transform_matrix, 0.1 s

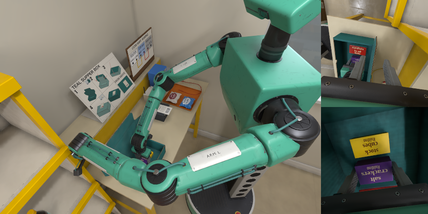R 587 -25 878, 1 1 -100, -87 49 -1, 70. L 755 109 1134, -6 -12 -99, 87 -49 0, 40. Base. Camera 446 530 1931, 0 -69 -73, -100 7 -6
right matrix: -0.491 -0.871 0.012 0.587 -0.871 0.491 0.007 -0.025 -0.011 -0.007 -1.000 0.878; gripper: 0.070
left matrix: 0.491 0.869 -0.061 0.755 0.861 -0.495 -0.115 0.109 -0.130 0.004 -0.991 1.134; gripper: 0.040
base: 0.000 0.000 0.000

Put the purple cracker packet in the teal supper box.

right matrix: -0.491 -0.871 0.014 0.585 -0.871 0.491 0.007 -0.026 -0.013 -0.008 -1.000 0.873; gripper: 0.060
left matrix: 0.491 0.869 -0.061 0.755 0.861 -0.495 -0.114 0.109 -0.129 0.003 -0.992 1.134
